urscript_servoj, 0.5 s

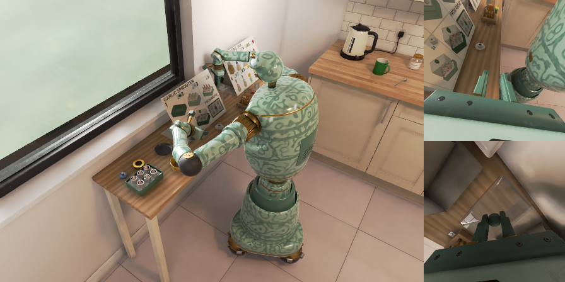R joints 104 31 -95 60 -120 104 113, 647 -266 910, 2 0 -100, 89 -46 2, 25. L joints 34 93 -33 133 -60 59 93, 348 216 960, 0 -81 -58, -100 0 -1, 26. Torso joints 246. Base. Camera -484 1146 1983, 48 -58 -66, -77 -64 0
servoj([1.8088, 0.5434, -1.6569, 1.0448, -2.0968, 1.8228, 1.9706]) # right
rq_move(198) # right
servoj([0.5874, 1.6153, -0.5686, 2.3196, -1.0505, 1.0278, 1.6230]) # left
rq_move(195) # left
set_torso([0.246])
set_base([0.000, 0.000, 0.0000])

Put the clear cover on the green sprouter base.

servoj([2.0230, 0.6993, -1.6675, 1.3539, -2.0879, 2.0380, 2.0161]) # right
rq_move(218) # right
